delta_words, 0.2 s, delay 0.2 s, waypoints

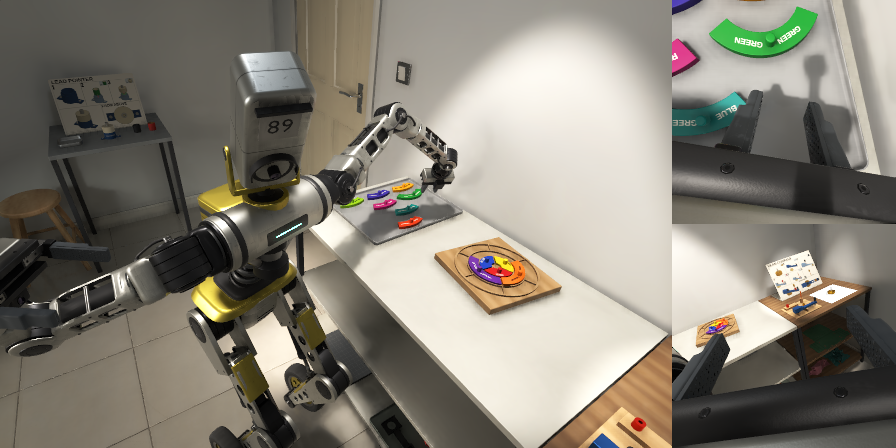R -321 335 356, 100 7 2, 2 -3 -100, 110. L 385 697 1308, -6 85 53, 99 0 12, 40. Base. Camera 786, 1 55 83, 100 -3 0

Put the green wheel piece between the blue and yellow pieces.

R right 0 L left 22 down 9 away 52 ccw 13 B500500500
